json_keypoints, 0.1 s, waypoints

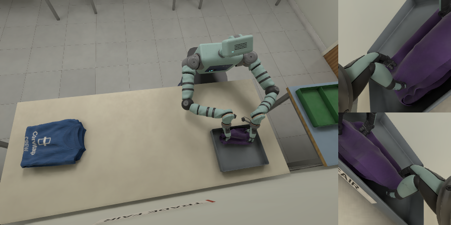R 663 -51 20, -1 -1 -100, 100 6 -1, 22, tips 13 23 104, 18 58 105, 4 58 105. L 691 117 20, -2 0 -100, -100 5 2, 50, tips 13 -9 105, 18 -72 106, 4 -71 105. Base. Camera 923 -579 1202, -39 12 -92, 15 99 6
{"right": {"points": [664.2, -50.6, 140.0, 641.4, -52.5, 20.3, 683.7, -50.0, 19.8], "thumb": [12.9, 22.8, 104.4], "index": [17.7, 57.6, 105.2], "middle": [3.6, 57.9, 105.0]}, "left": {"points": [693.8, 117.6, 140.4, 655.9, 119.1, 21.3, 725.7, 115.7, 19.6], "thumb": [13.0, -8.5, 104.9], "index": [18.1, -71.5, 105.6], "middle": [3.6, -70.5, 105.1]}, "base": [0.0, 0.0, 0.000]}

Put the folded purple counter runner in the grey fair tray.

{"right": {"points": [663.4, -50.7, 140.0, 635.8, -53.1, 20.2, 689.3, -49.5, 19.9], "thumb": [12.9, 17.0, 104.4], "index": [17.7, 62.3, 105.2], "middle": [3.6, 62.6, 105.0]}, "left": {"points": [693.1, 117.6, 142.4, 652.8, 119.7, 23.1, 728.9, 115.0, 21.7], "thumb": [13.0, -5.4, 104.9], "index": [18.1, -73.9, 105.6], "middle": [3.6, -73.8, 105.1]}, "base": [0.8, 0.1, 0.000]}
